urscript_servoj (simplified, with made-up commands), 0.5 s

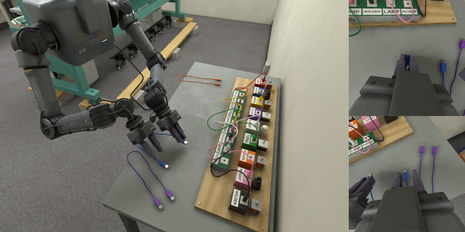R joints 22 20 -14 107 -45 -76 68, 616 -215 87, 71 -5 -71, -7 -100 0, 30. L joints 42 1 -57 78 -1 -73 55, 641 -74 46, 70 -6 -71, -8 -100 0, 15. Torso joints 386. Base. Camera 939 -563 734, -40 60 -69, 83 56 0
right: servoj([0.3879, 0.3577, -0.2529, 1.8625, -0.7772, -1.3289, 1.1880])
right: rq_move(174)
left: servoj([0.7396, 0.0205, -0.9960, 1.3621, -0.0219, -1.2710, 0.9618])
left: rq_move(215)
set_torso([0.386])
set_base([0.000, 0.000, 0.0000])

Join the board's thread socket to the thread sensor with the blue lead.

right: servoj([0.4439, 0.3961, -0.3692, 1.7974, -0.6788, -1.2905, 1.1959])
left: servoj([0.7283, 0.0427, -0.9794, 1.3907, -0.0296, -1.2763, 0.9537])
left: rq_move(255)
set_base([0.000, 0.000, -0.0001])
